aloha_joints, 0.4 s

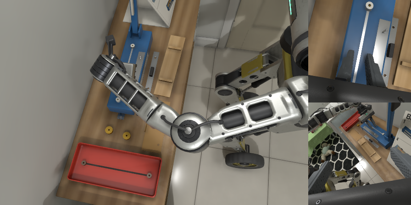R joints -22 78 68 114 -41 89 -15, 303 -308 406, 33 79 -52, 83 -50 -23, 110. L joints 73 23 -79 62 -80 72 -62, 550 58 68, -5 -49 -87, -100 8 1, 22. Torso joints 373. Base. Camera 351 489 847, 10 -38 -92, -99 -11 -6
[1.281, 0.406, -1.372, 1.086, -1.389, 1.254, -1.077, 0.20, -0.378, 1.366, 1.184, 1.988, -0.714, 1.552, -0.270, 1.00, 0.373, 0.000, 0.000, 0.000]

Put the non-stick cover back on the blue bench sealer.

[1.290, 0.657, -1.343, 1.368, -1.367, 1.297, -1.028, 0.20, -0.377, 1.366, 1.184, 1.987, -0.714, 1.553, -0.271, 1.00, 0.373, 0.000, 0.000, 0.000]
